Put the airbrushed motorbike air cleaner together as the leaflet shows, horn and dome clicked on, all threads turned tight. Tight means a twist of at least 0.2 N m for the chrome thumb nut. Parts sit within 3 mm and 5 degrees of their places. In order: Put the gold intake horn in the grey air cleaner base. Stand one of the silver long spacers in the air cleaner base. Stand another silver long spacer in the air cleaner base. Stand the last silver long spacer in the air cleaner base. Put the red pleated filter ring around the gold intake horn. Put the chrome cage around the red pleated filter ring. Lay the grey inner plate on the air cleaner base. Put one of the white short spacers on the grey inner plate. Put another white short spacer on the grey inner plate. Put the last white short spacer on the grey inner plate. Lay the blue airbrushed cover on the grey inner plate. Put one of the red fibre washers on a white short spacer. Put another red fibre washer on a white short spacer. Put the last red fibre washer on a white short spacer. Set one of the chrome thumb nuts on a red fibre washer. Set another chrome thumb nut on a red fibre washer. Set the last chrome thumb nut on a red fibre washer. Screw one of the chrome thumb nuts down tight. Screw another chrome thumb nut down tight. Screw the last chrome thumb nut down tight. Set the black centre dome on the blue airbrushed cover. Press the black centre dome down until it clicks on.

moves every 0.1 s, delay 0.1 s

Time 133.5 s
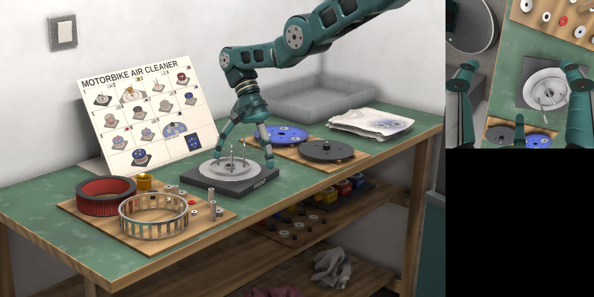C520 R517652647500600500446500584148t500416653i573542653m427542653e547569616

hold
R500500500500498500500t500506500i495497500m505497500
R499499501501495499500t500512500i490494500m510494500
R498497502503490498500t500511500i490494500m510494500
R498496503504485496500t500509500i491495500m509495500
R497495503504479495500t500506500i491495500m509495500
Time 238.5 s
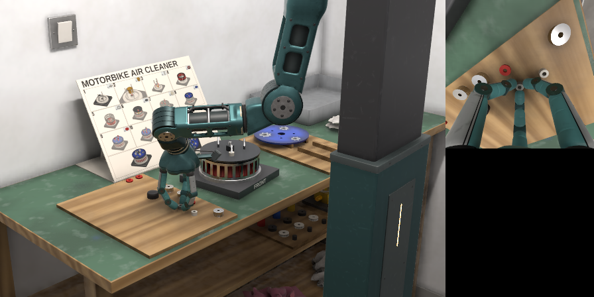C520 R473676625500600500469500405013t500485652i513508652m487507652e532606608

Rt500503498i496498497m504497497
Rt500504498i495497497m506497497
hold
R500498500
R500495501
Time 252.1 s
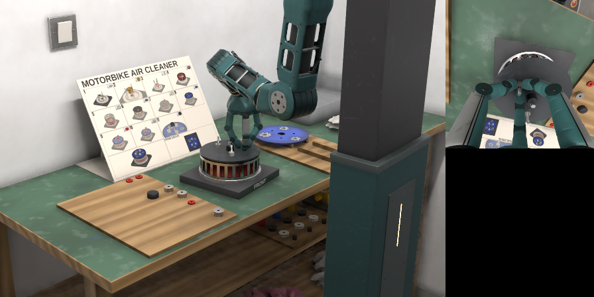C520 R514657677500600500417500444010t500486652i511507652m488507652e540606616

Ri497496498m503496498
Rt500503499i497497499m503497499
R500500500t500501500i499499500m501499500
R500499500t500499500i501500500m499500500
R500499500t500499500i501501500m499501500
R500498500t500498500i502501500m498501500
R500496500t500497500i502501500m498501500
R500493500t500494500i505503500m495503500
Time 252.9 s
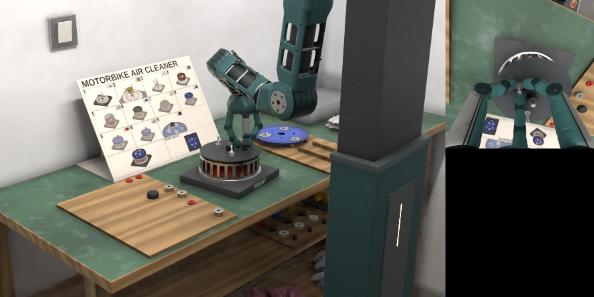C520 R514656677500600500417500444014t500484652i513508652m487508652e540606616

R500488500t500489500i510506500m490506500
R500484500t500485500i514508500m486508500
R501483503500499500500t500482500i516509500m484509500
R502483506500498500500t500482500i517510500m483510500
R504485511500497500500t500482500i517510500m483510500
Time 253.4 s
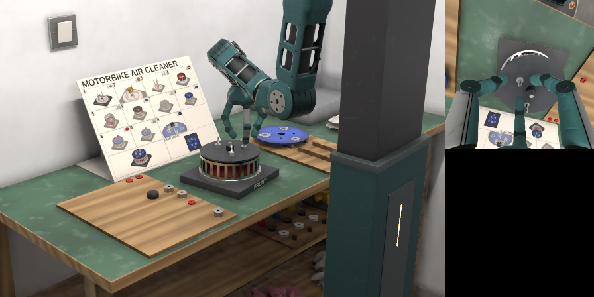C520 R514649678500600500418500443051t500464652i529517652m471517652e539606616

R506489515500496500500t500482500i517510500m483510500
R508494519500495500500t500482500i517510500m483510500
R509496521500494500500t500482500i517510500m484509500
R511497522500493500500t500482500i516509500m484509500
R511498522500493500500t500483500i516509500m484509500
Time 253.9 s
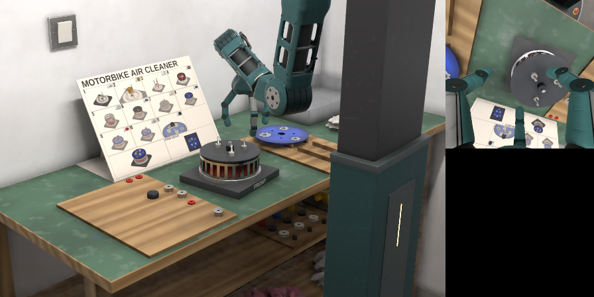C520 R518645687500600500423500436109t500436653i554531653m446531653e538606621

R511498522500493500500t500484500i516509500m484509500
R510498522501494500500t500484498i516509497m484509497
R510498522501494500500t500486494i515509493m485509493
R510499522500494500500t500482489i515509489m485509489
R510499522500493500500t500481488i514508489m485508489
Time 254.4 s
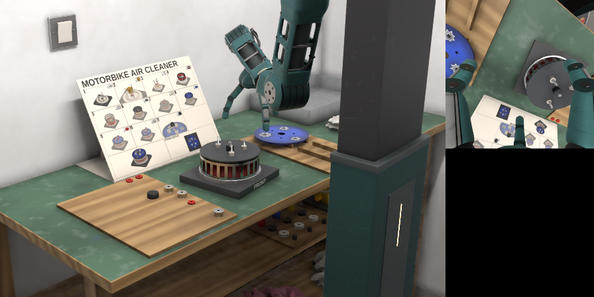C520 R523644698499600500431500428148t500411649i578545649m422545649e537604627

R510499522501493500500t500486491i510506492
R510499522501493500500t500495496
R510499522501494500500
R510500522500494500500
R510501522500494500500
